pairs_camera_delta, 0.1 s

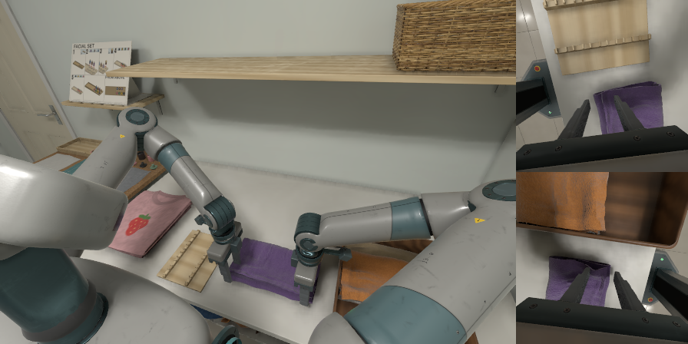R 144 350 716, 8 81 58, -37 56 -74, 57. L -83 318 792, 8 81 58, 37 -56 74, 57. Base. Camera 1533, -7 -84 -54

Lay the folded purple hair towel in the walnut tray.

R: position x=-2 y=+14 z=+9 rotation rx=+0.9 ry=+0.2 rz=-0.2 | L: position x=+5 y=+14 z=+10 rotation rx=+1.2 ry=+0.5 rz=-0.8 | base forward=+0 left=+0 turn_left=+0.0
